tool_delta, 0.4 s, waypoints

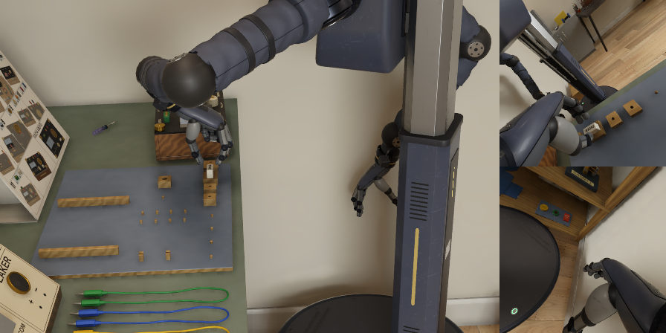R 318 1125 2021, 31 94 -11, -89 33 32, 96, tips 15 -12 123, 21 106 124, 4 106 125, -13 107 122, -28 104 102. L -115 771 1632, 1 100 0, -100 1 -4, 23, tips 15 -28 124, 24 -66 125, 6 -66 125, -10 -40 66, -21 -39 59. Base. Camera 1658, -2 44 90, 100 4 0

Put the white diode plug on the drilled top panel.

R500500500t500500500i500500500r500500500 L500501522500500500501t500500500i500500500m500500500r500500499l500500499 B500500500
